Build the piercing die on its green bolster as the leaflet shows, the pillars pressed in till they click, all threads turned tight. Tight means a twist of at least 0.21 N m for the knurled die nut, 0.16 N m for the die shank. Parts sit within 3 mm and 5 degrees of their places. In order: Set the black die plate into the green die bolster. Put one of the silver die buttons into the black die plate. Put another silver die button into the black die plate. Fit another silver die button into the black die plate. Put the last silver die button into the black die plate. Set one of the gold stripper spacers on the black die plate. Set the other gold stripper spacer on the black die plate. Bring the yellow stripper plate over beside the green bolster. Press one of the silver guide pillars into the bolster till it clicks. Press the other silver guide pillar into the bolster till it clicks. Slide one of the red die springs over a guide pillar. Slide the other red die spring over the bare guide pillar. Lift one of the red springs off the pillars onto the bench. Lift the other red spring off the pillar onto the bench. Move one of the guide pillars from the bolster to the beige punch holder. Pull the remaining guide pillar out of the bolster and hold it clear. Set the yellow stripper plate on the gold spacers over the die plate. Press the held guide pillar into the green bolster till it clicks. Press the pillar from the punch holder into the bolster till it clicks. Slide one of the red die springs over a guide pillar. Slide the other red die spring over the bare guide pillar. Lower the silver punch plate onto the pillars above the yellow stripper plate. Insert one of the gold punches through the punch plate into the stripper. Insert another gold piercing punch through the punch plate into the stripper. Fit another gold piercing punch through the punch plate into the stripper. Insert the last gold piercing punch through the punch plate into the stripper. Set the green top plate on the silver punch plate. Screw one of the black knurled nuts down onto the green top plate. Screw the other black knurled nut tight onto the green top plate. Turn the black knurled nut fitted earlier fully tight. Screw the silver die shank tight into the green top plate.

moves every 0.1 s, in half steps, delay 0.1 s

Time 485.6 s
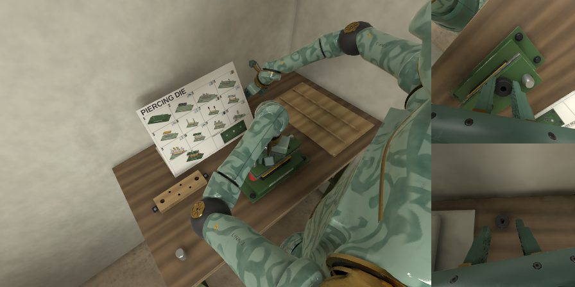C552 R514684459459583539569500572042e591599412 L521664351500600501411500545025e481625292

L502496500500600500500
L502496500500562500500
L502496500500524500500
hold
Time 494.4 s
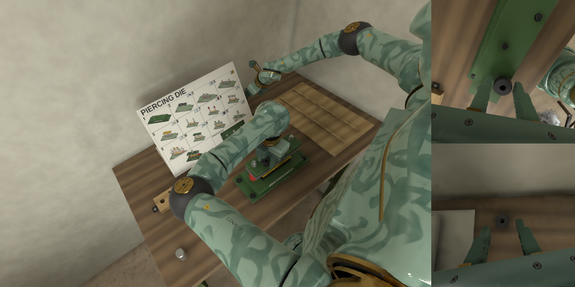C552 R514684459459583539569500572042e591599412 L521664351500600501581500441034e473606296

L500498500500394500500e497478505
L501500498500394500500
L501500498500396500500
L500498500500396500500
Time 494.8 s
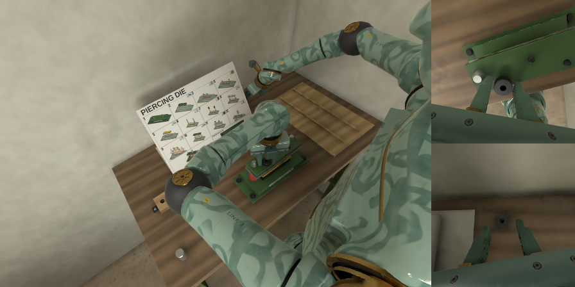C552 R514684459459583539569500572042e591599412 L521664351500600501600500506034e473600297

L500498500500394500500
L500498500500394500500e501478504
L500500498500402500500
L500500498500438500500
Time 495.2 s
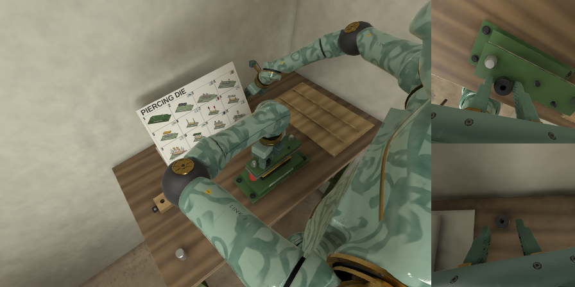C552 R514684459459583539569500572042e591599412 L521664351499600500567500575034e473594299

L500498500502484500466
L502498500502540500500
L501500498500584500500
L501500498500602500500
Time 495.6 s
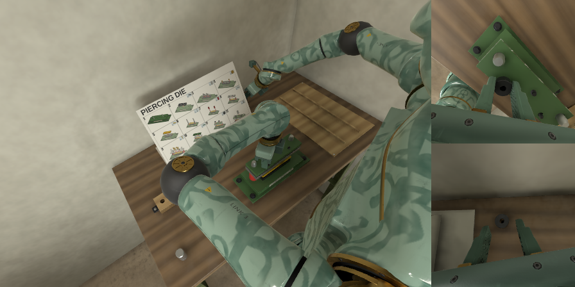C552 R514684459459583539569500572042e591599412 L521664351499600501546500589025e473593299

L501498498500606498500e498532492
L501498498498606499500
L501498498500606500500
L501498498500606500500
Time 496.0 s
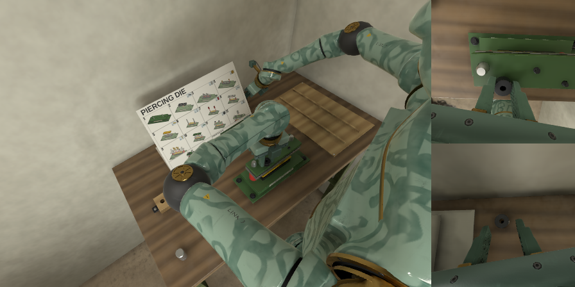C552 R514684459459583539569500572042e591599412 L521664351500600500595500531025e473599298

L501498498500606500500e502530493
L501498498500606500500
L500498498500606500500
L500498498498604500500
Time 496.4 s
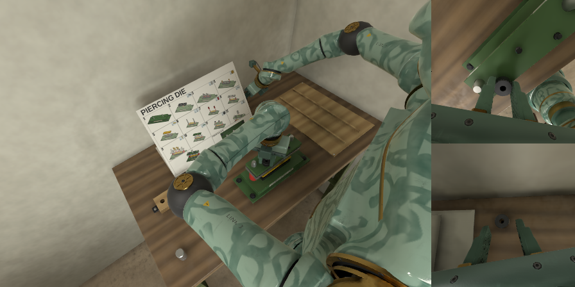C552 R514684459459583539569500572042e591599412 L521664351500600501589501454025e473605296

L500498498498606500500e507526494
L500498498500606500500
L500498498500606500500
L500498498500606500500
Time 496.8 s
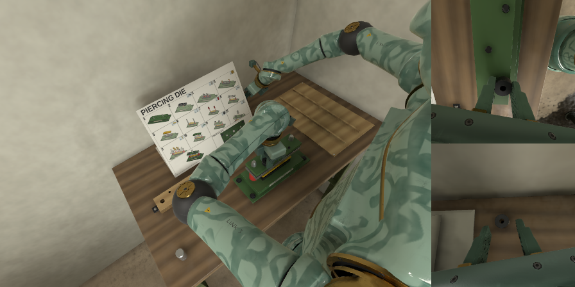C552 R514684459459583539569500572042e591599412 L521664351500600501531501405025e474610295

L500498498500604500500e507526496
L500498498500606500500
L500498500500606500500
L500498500500606500500
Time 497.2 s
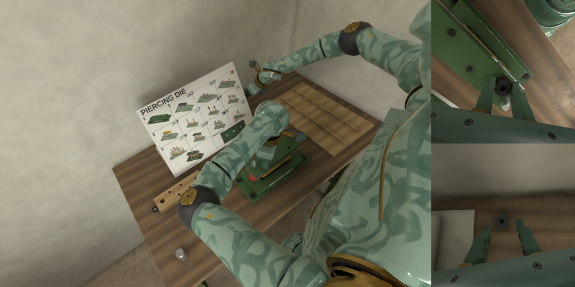C552 R514684459459583539569500572042e592599412 L521664351500600501455501411025e476615294

L502498500500604500500e513524495
L502498500500606500500
L502498500500606500500
L502498500500606500500e514524497
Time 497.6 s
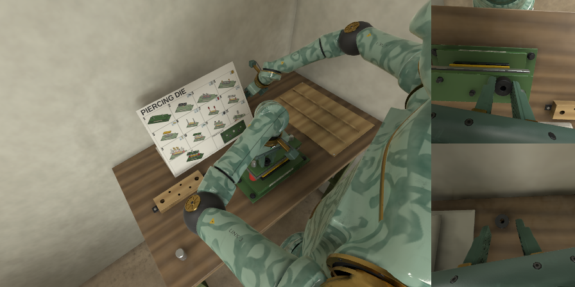C552 R514684459459583539569500572042e591599412 L521664351500600500405500469025e478620293

L502498500500606500500
L502498500500606500500
L502498500500606500500e517524496
L502496500500606500500
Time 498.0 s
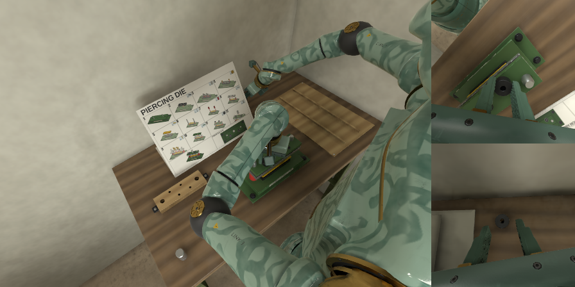C552 R514684459459583539569500572042e591599412 L520664351500600500411500545025e481625292

L502496500500600500500
L502496500500562500500
L504496499500522500500
hold
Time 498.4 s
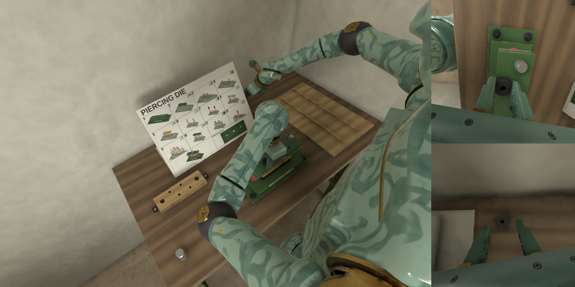C552 R514684459459583539569500572042e591599412 L520664351500600500457499590025e484629291

hold
R489522507 L502496500500500500510
R479544513
R479546515
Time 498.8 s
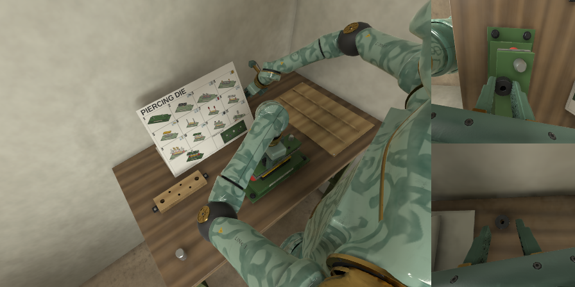C552 R513686460459583539569500572042e590601412 L521664351500600501458499591035e484629291

R485532514
R494514508
R499502502502500500460 L501496498500498500500
R500500500502500500460 L499482496500486500500
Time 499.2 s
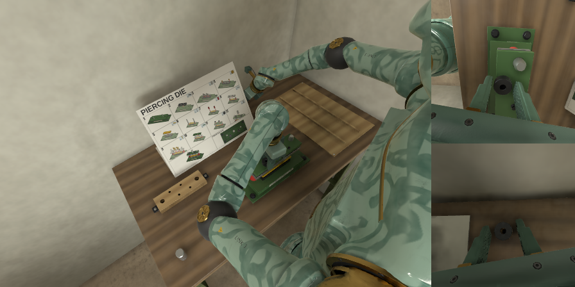C552 R509693463459583539569501572042e582607408 L521664351500600501458499591035e484628292

R500500500500502500467 L492466492500470500500
L479460480500450500500e459462491
R500500500500500500500 L463464468500434498500
L453478458500428498500
